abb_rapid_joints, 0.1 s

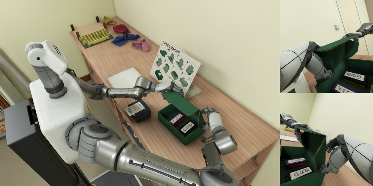R joints 58 68 -94 98 44 27 45, 642 -195 152, 12 65 -75, 58 56 58, 57, tips 12 12 134, 25 85 135, 7 85 135, -12 86 131. L joints 22 29 -42 114 19 -32 37, 615 -3 161, 30 -59 -75, -71 39 -59, 52, tips 14 -21 133, 24 -91 135, 6 -86 135, -11 -87 132. Torso joints 798. Base. Camera 92 -659 1016, 30 67 -68, 85 -51 -13
T_ROB_R: MoveAbsJ [58.2,67.9,-94.4,98.3,43.9,27.3,44.6], vmax, fine, tool0;
T_ROB_R: g_MoveTo 56.7;
T_ROB_R: Set_thumb [12.3,12.2,133.9];
T_ROB_R: Set_index [25.0,85.0,135.1];
T_ROB_R: Set_middle [6.7,85.1,135.3];
T_ROB_R: Set_ring [-11.6,85.6,131.2];
T_ROB_L: MoveAbsJ [22.1,28.6,-42.1,113.7,19.3,-31.9,36.5], vmax, fine, tool0;
T_ROB_L: g_MoveTo 51.8;
T_ROB_L: Set_thumb [13.7,-20.5,133.4];
T_ROB_L: Set_index [24.3,-90.6,135.2];
T_ROB_L: Set_middle [6.3,-86.5,134.9];
T_ROB_L: Set_ring [-11.2,-86.8,132.1];
Set_torso [797.7];
Set_base [0.0,0.0,0.0];

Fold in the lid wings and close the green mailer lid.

T_ROB_R: MoveAbsJ [56.2,67.7,-93.8,98.4,44.0,27.5,43.1], vmax, fine, tool0;
T_ROB_R: g_MoveTo 52.5;
T_ROB_R: Set_thumb [12.3,16.2,133.9];
T_ROB_R: Set_index [25.0,84.9,134.7];
T_ROB_R: Set_middle [6.7,84.6,135.3];
T_ROB_L: MoveAbsJ [19.8,27.9,-42.7,112.8,17.9,-30.2,35.5], vmax, fine, tool0;
T_ROB_L: g_MoveTo 50.1;
T_ROB_L: Set_thumb [13.7,-22.5,133.4];
T_ROB_L: Set_index [24.3,-87.6,135.2];
T_ROB_L: Set_middle [6.3,-86.5,135.0];
T_ROB_L: Set_ring [-11.2,-82.9,131.1];
Set_torso [796.8];
